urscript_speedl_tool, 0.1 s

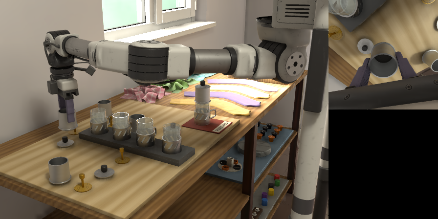R -306 402 1106, 0 100 0, 55 0 -83, 52. Base. Camera 540, -1 33 94, 100 2 0

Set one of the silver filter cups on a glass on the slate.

speedl(in_tool([0.245, -0.089, -0.121, 0.00, 0.00, 0.00]), a=5)
rq_move(149)
set_base([0.000, 0.000, 0.00])
